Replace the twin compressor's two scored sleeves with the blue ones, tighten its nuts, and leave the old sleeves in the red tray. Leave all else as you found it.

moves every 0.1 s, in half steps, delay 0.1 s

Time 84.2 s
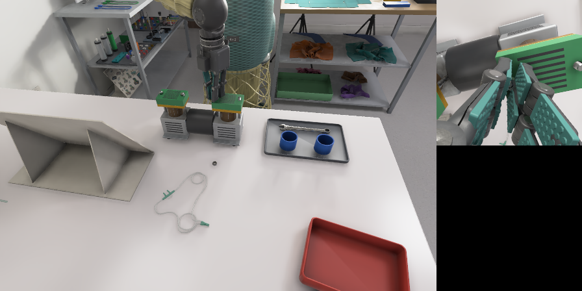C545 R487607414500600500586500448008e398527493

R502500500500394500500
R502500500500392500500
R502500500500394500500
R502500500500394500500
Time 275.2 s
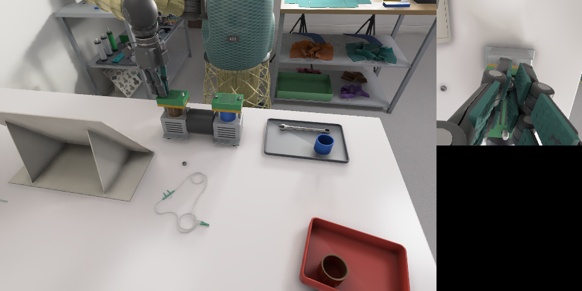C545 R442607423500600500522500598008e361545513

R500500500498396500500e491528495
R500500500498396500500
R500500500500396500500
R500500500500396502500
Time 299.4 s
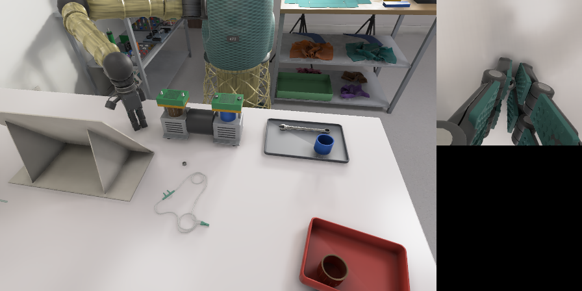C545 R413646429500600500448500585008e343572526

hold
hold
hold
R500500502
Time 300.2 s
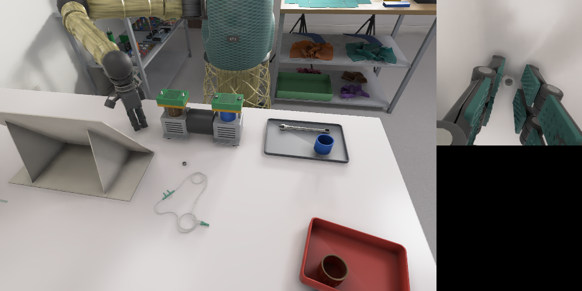C545 R413642429500600500449500586030e343569527

R520398499500524500537
R525394496500530500500e515458492
R527392494500534500500e520458487
R531396493502534500500e523456485
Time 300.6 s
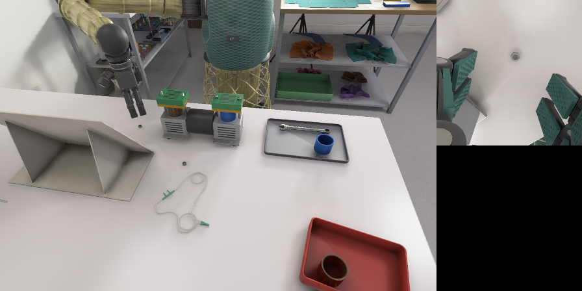C545 R417620428500600499467501594078e347560526

R540408492502534500500
R554424490500534500500
R575456485500534500500
R596482483502532500500
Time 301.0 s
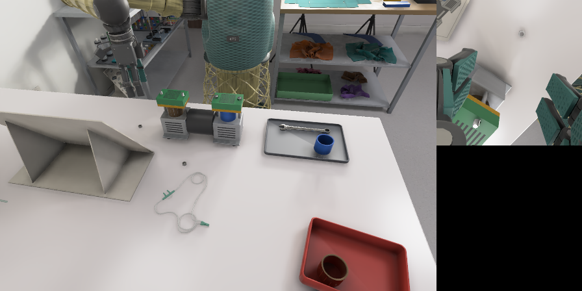C545 R427602426500600499493501600078e354550519

R600496481500530500500
R592500482500528500500
R565500488500522500500
R542502492500514500500
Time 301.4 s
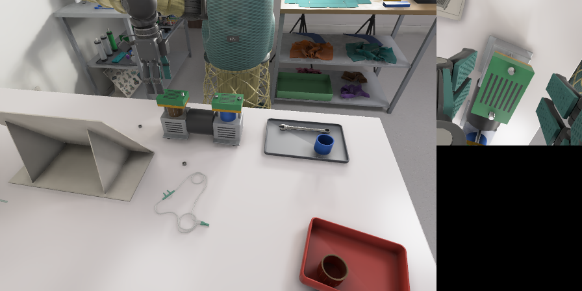C545 R447601422499600500515500599078e365544509

R519500497
hold
hold
hold
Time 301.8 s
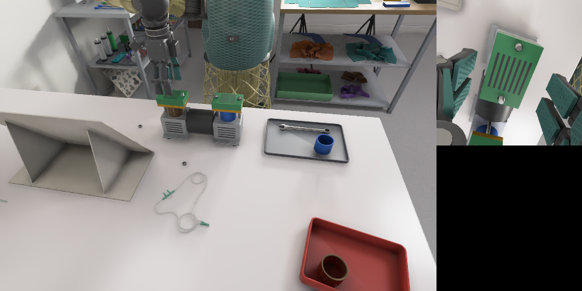C545 R451601421500600500519500598078e367544507

R502524500498502500500
R502548502498504500500e490524496
R502550502
R500534500
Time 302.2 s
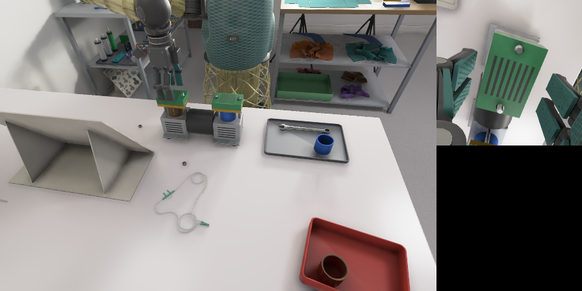C545 R451609421500600500521500598078e366547507

R502526500
R502524500
R500520500
R500512500
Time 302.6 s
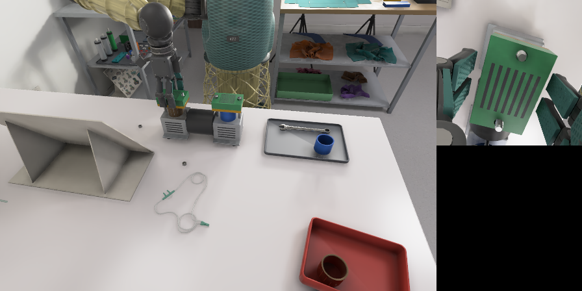C545 R451614421500600500521500598078e365549506

R500504500
hold
hold
R500500502500500500460
R502500502500500500460
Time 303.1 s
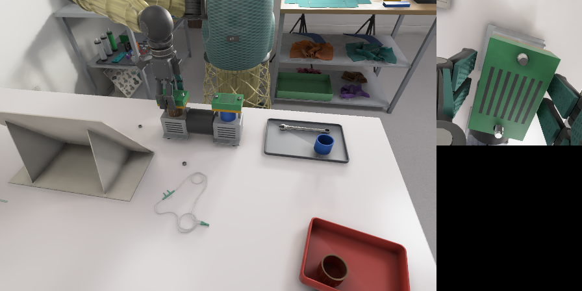C545 R451615421500600499521501598078e365550506

R502500500500500500460
R502500498500500500460
R500500500500500500490
R500500500500500500490
R500496500500500500490
R502488500
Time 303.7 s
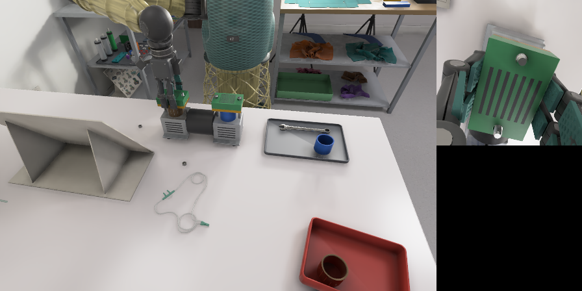C545 R451615422500600499521501598057e365550506

R502474500
R502460500
R502452500
R502452500
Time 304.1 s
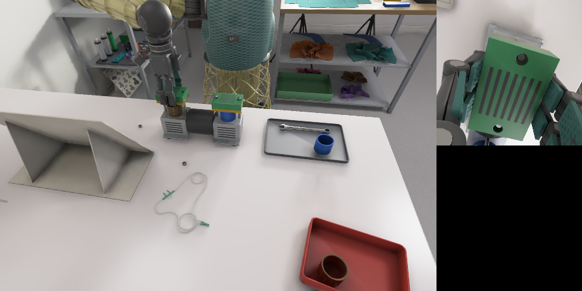C545 R451609421500600499521501598057e366546507

R488458514
R462464539
R436476563e441510564
R423488577
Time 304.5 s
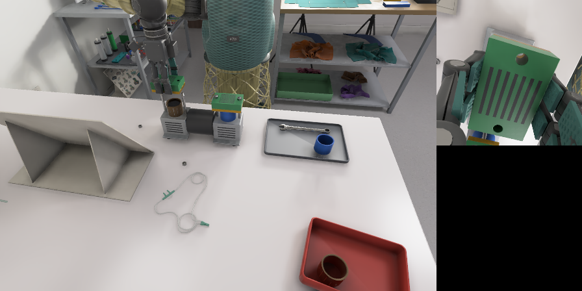C545 R445601427500600499521501598057e359545516

R423508577
R430530570
R445560554
R462590537
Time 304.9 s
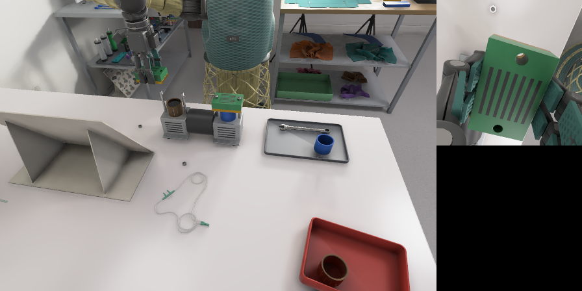C545 R430605443500600499521501598057e345552532

R476610527
R480614521502500500500e475554514
R485612516
R493610509
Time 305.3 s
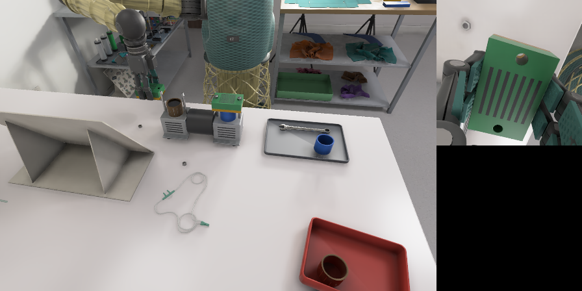C545 R424629448500600500521500598057e340563535

R497584504
R500548502
R502522502
R502512500
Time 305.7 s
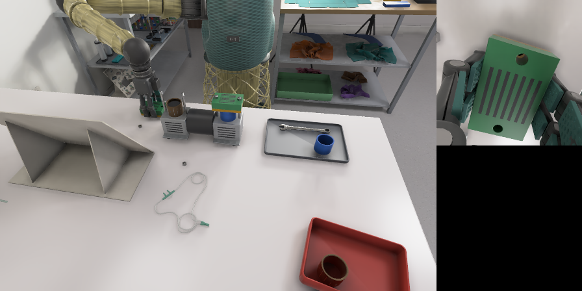C545 R423645449500600500521500598057e340567534

R502506500
hold
hold
R500502500
R500502500500500500518
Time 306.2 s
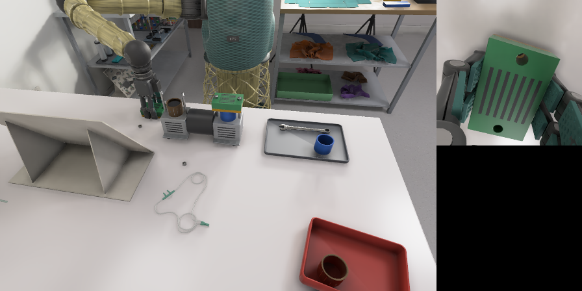C545 R423646449500600500521500598057e340568534

hold
hold
hold
R502494502
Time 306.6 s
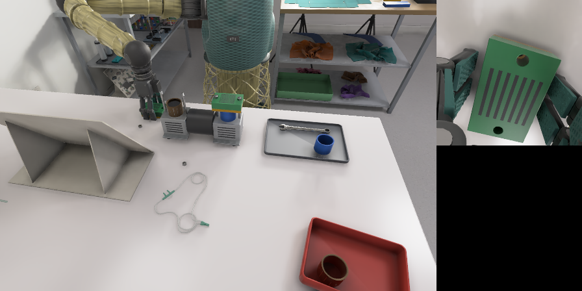C545 R423646449500600500521500598076e340568534

R502470502
R500442500
R500420500e500478510
R502412500e503476509
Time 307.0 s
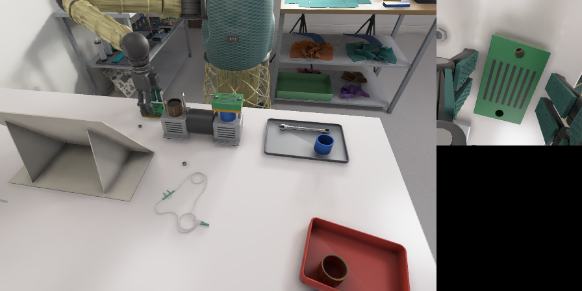C545 R423635449500600499521500598076e340564536

R502410498e505472505
R507406495502500502500
R519398485503500509500
R533394469503500517500
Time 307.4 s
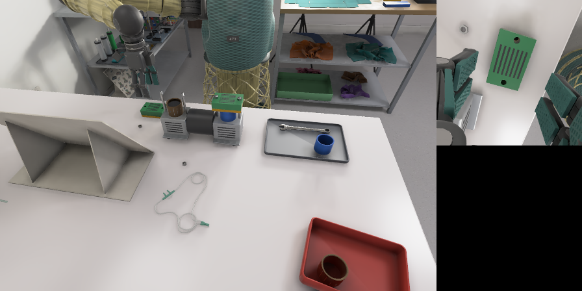C545 R424614448498600500521500598076e343556535

R552414453505498519500
R564442441505498519500
R576472429505498519500e595454399
R583492420503498521500e603466395
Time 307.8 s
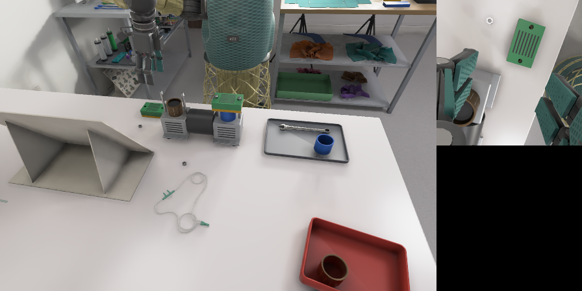C545 R437601435484599504520499598076e360542517

R583506422501500518500
R571510432502500514500
R543518460501498508500
R516524486
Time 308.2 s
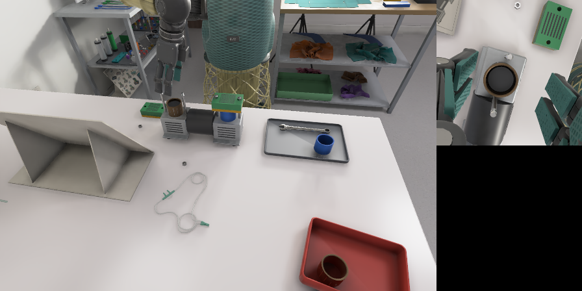C545 R452603421473596506519499598076e379538500

R500516498498500502500
hold
hold
hold
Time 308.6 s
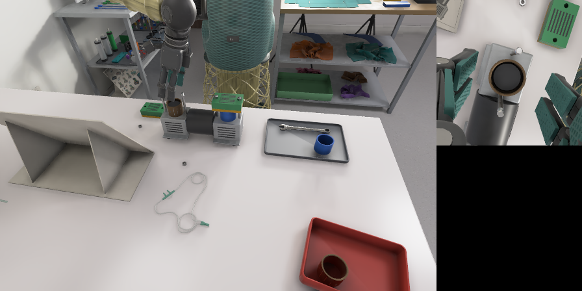C545 R452605421472596505519500598076e379539499

hold
hold
R500536502
R497566504
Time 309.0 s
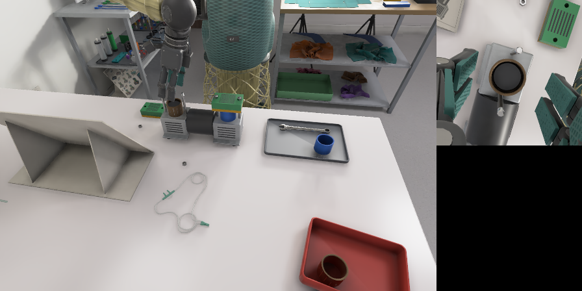C545 R452607421473596505519500598076e379540499

R498564502
R500542500
R502526502
R500524500
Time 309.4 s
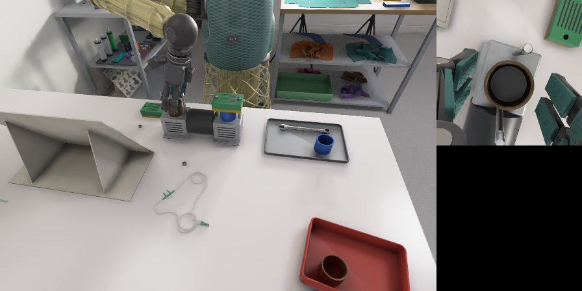C545 R452618421472596505519500598076e378544497

R500520500
R500514500
hold
hold
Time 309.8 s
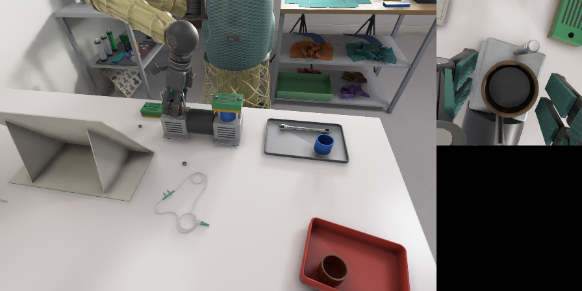C545 R452621421473596505519500598076e378545496

hold
R500500500500500500460
R502500500500500500460
R502500500500500500460
R500498500500500500460
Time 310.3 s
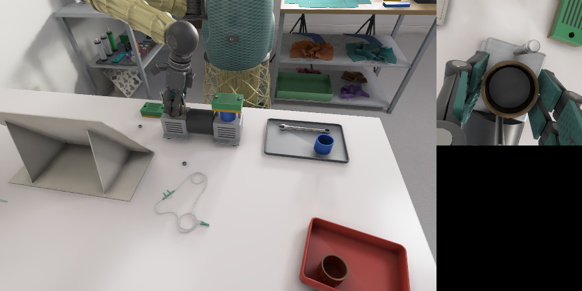C545 R452621421473596505519500598051e378545496

R500500500500500500490
R500500500500500500490
R502494500500500500490
R500484500
R500466500e497492506
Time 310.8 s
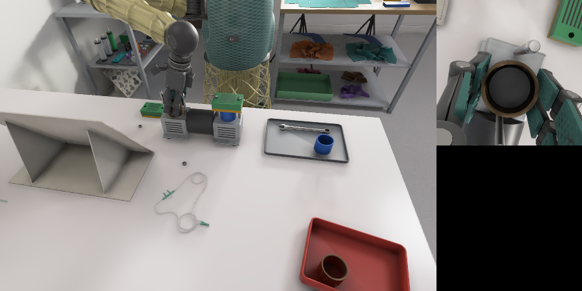C545 R452621421473596505519500598051e378545497

R502446502
R502430502
R502420500
R502426500
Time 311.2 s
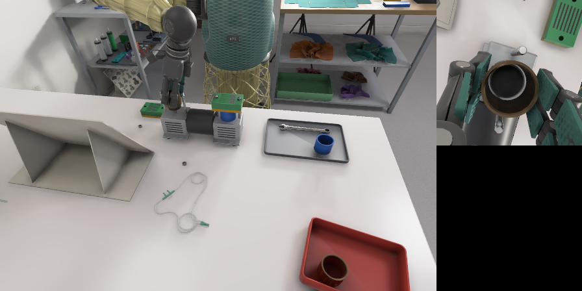C545 R452608421473596505519500598051e378539499

R500446500
R500468500
R502486500
hold
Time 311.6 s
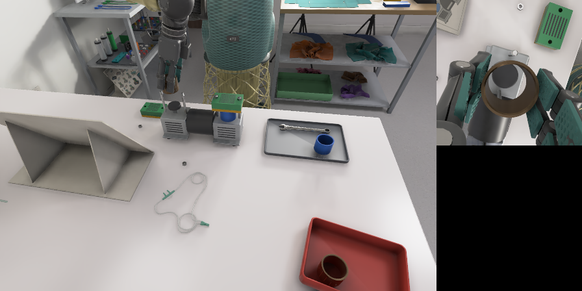C545 R452598421473596505519500598051e379536501

hold
hold
B502500504
B507500515
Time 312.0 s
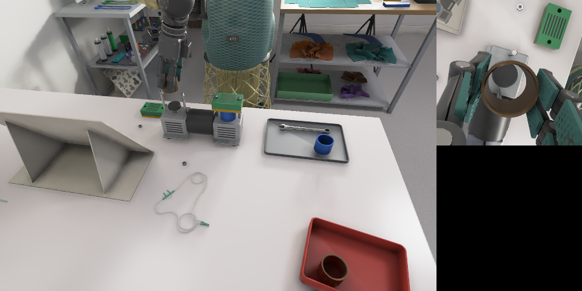C545 R452598421473596505519500598051e380536500

B515500530
R505502497 B522501545
R505502495 B528501557
B532502564
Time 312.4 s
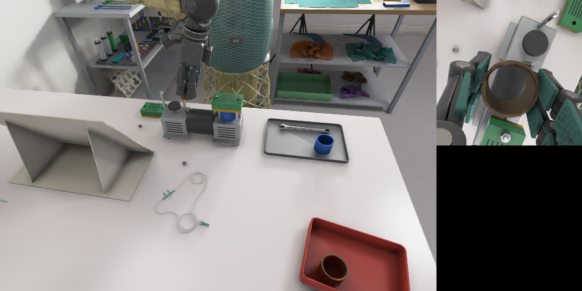C545 R475598406472596502506500600051e393536475

B534502569
R504500501 B534502568
B533502566
B529502558
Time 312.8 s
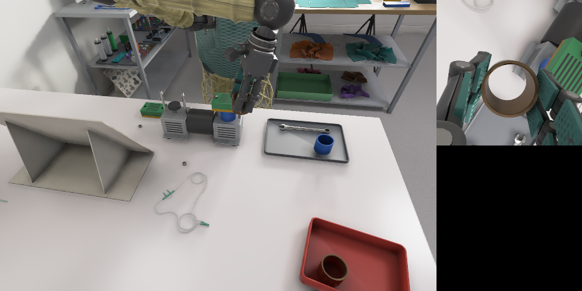C545 R516598388472596496486500599051e422535438

B523501545
R497496504 B516501531
R495496503 B508501516
R494498501
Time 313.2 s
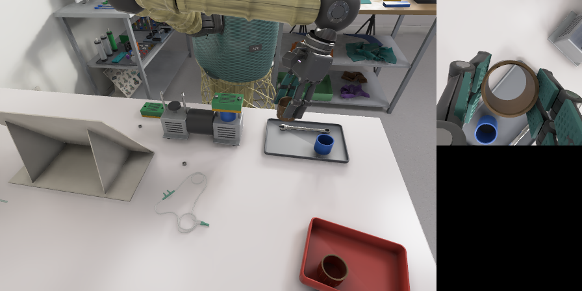C545 R537598382473596493476500597051e438535423

hold
hold
hold
hold
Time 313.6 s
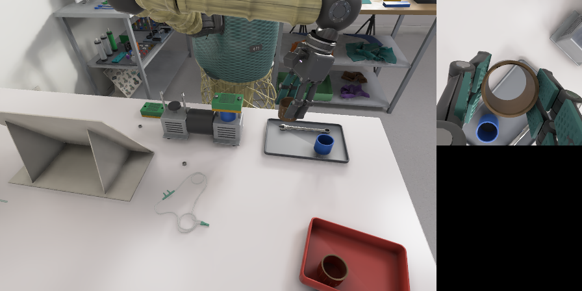C545 R536598382473596493476500597051e437536423

hold
hold
hold
R519514458500484500500
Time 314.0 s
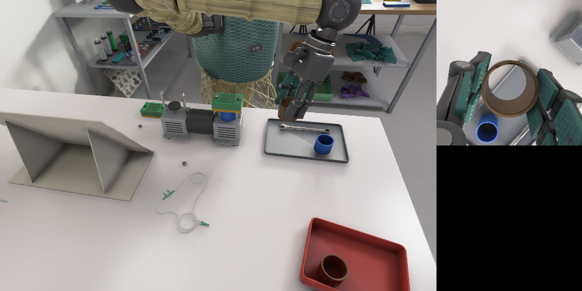C545 R536598382473596493476500597051e437536423

R536532414500466500500
R543542395500460502500
R542540397498460500500
R542536401496460499500
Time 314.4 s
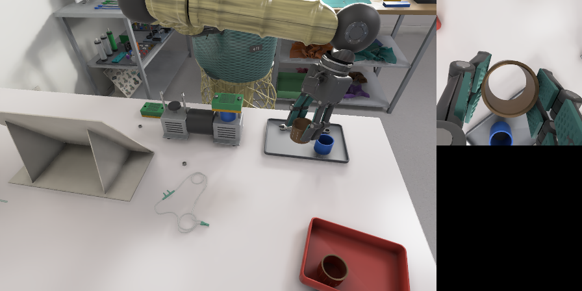C545 R544605362475596488451498587051e448542418

R542538399496460499500
R542538397496460499500
R542536397496460499500
R542536399498460500500
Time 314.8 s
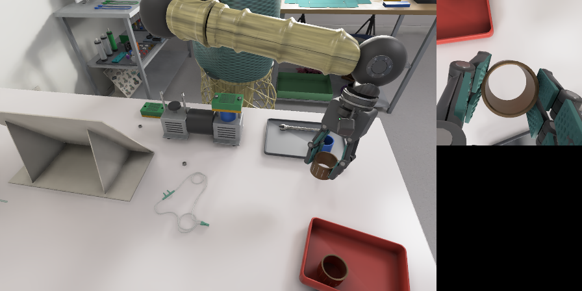C545 R553614339480596481428499569051e462550413

R542538399498460500500
R539536405496462497500
R536532412496464499500
R526522435496472499500
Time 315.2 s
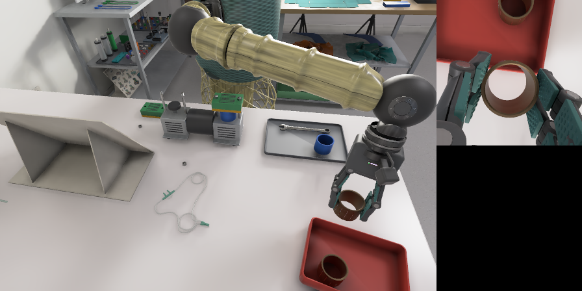C545 R562622318487596477411499546051e478561410

R518516460496484499500
R507504481496492499500
hold
hold
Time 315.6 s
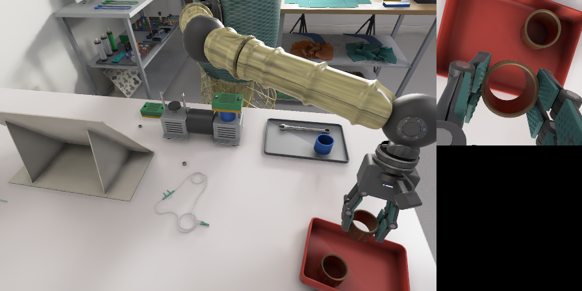C545 R564624313489596474408500538051e482564410

hold
R510518477
R517536456
R515546466
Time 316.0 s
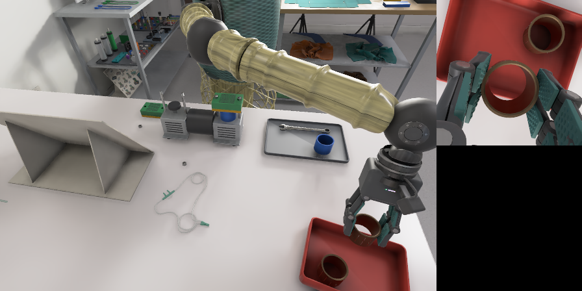C545 R566628308489596475408500538051e489568410

R504544488
R498536500
R500536500
R502534500
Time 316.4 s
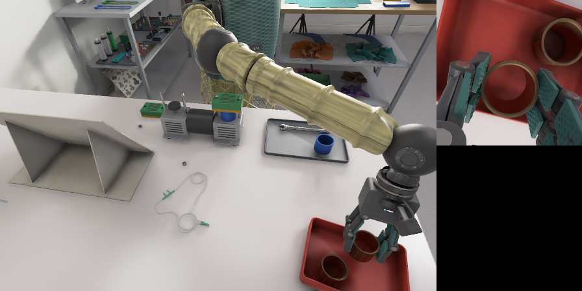C545 R566637307489596474408500539051e491573409

R500524500
R498516500
R500514500
hold
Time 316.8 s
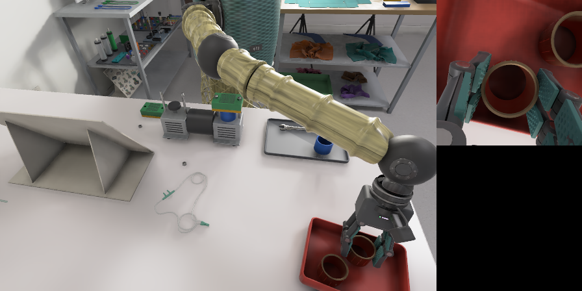C545 R566642307489596474408500539051e491576409

hold
R502498502
hold
hold
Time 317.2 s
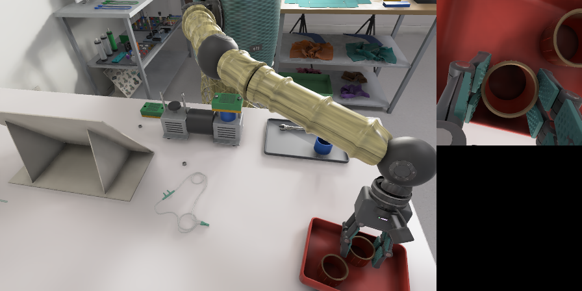C545 R567642307489596474408500539051e490576409

hold
R500500500
R500502500500500500512
R500502500
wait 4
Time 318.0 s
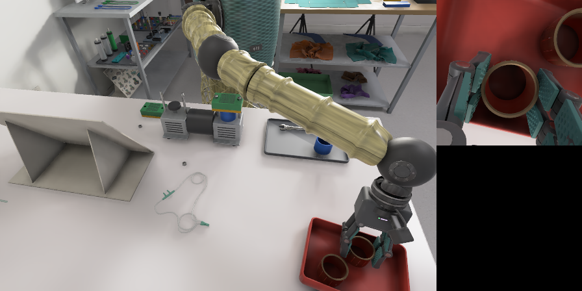C545 R566642307489596475408500539061e491576409

R500494500
R500472502
R503448505500500500517
R517442521502502500500
